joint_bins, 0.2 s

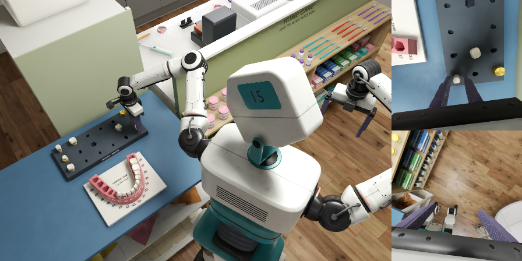R joints 131 35 -103 98 -56 97 -119, 412 -155 293, 0 0 -100, 0 -100 0, 128. L joints 110 27 98 104 76 69 34, 148 636 62, 0 0 -100, 31 95 1, 37. Torso joints 388. Base. Camera -471 -140 1235, 50 35 -79, 54 -84 -4

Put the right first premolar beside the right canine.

128 128 128 128 128 128 128 255 127 129 130 127 129 126 128 73 128 128 128 128
